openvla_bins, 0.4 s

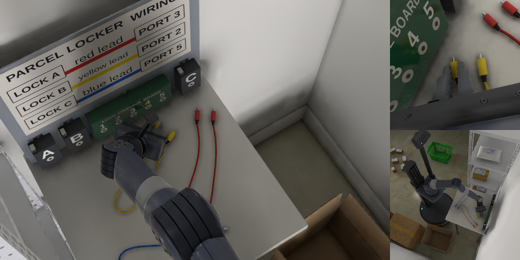R -98 -2 1462, 28 -29 91, 92 34 -18, 11. Camera 2192, -1 -42 -91

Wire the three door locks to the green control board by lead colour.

128 121 112 128 128 128 0
